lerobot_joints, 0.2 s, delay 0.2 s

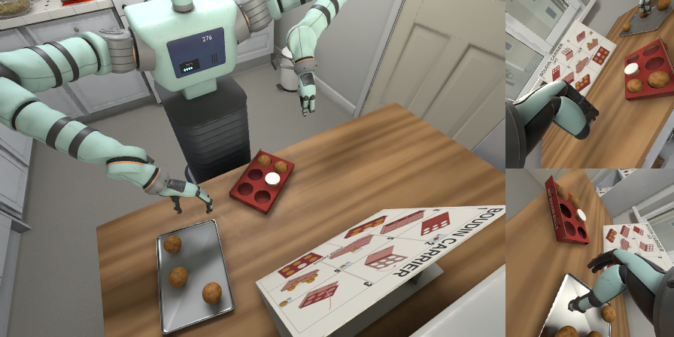R joints 106 78 -114 109 110 -21 -22, 540 -223 87, 20 -6 -98, 45 89 4, 66, tips 13 0 105, 18 78 105, 4 78 106. L joints 118 88 -111 141 61 -58 95, 454 195 163, 13 1 -99, -93 33 -12, 0, tips 17 -37 68, 15 -39 104, 6 -36 62. Torso joints 185. Base. Camera 890 -211 629, -56 27 -78, 49 87 -5
{"right_j1.pos": 106.4, "right_j2.pos": 78.0, "right_j3.pos": -113.9, "right_j4.pos": 108.6, "right_j5.pos": 110.2, "right_j6.pos": -20.5, "right_j7.pos": -21.6, "right_grip.pos": 81, "right_thumb_x.pos": 12.6, "right_thumb_y.pos": -0.2, "right_thumb_z.pos": 104.7, "right_index_x.pos": 18.2, "right_index_y.pos": 78.0, "right_index_z.pos": 105.2, "right_middle_x.pos": 3.7, "right_middle_y.pos": 78.1, "right_middle_z.pos": 105.7, "left_j1.pos": 118.3, "left_j2.pos": 87.6, "left_j3.pos": -111.4, "left_j4.pos": 141.5, "left_j5.pos": 61.0, "left_j6.pos": -57.9, "left_j7.pos": 94.7, "left_grip.pos": 0, "left_thumb_x.pos": 17.4, "left_thumb_y.pos": -37.2, "left_thumb_z.pos": 67.8, "left_index_x.pos": 15.1, "left_index_y.pos": -38.8, "left_index_z.pos": 104.2, "left_middle_x.pos": 5.6, "left_middle_y.pos": -36.3, "left_middle_z.pos": 62.1, "t1.pos": 184.8, "forward.pos": 0.0, "left.pos": 0.0, "turn_left.pos": 0.0}

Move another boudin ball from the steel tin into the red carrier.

{"right_j1.pos": 97.1, "right_j2.pos": 83.5, "right_j3.pos": -105.6, "right_j4.pos": 98.3, "right_j5.pos": 126.0, "right_j6.pos": -26.9, "right_j7.pos": -37.3, "right_grip.pos": 82, "right_thumb_x.pos": 12.4, "right_thumb_y.pos": -0.5, "right_thumb_z.pos": 104.5, "right_index_x.pos": 18.2, "right_index_y.pos": 78.2, "right_index_z.pos": 105.2, "right_middle_x.pos": 3.7, "right_middle_y.pos": 77.7, "right_middle_z.pos": 105.6, "left_j1.pos": 118.3, "left_j2.pos": 87.6, "left_j3.pos": -111.5, "left_j4.pos": 141.4, "left_j5.pos": 61.0, "left_j6.pos": -57.8, "left_j7.pos": 94.7, "left_grip.pos": 0, "left_thumb_x.pos": 17.3, "left_thumb_y.pos": -37.5, "left_thumb_z.pos": 67.9, "left_index_x.pos": 14.9, "left_index_y.pos": -39.7, "left_index_z.pos": 105.1, "left_middle_x.pos": 5.2, "left_middle_y.pos": -36.4, "left_middle_z.pos": 62.7, "t1.pos": 184.7, "forward.pos": 0.0, "left.pos": 0.0, "turn_left.pos": 0.0}
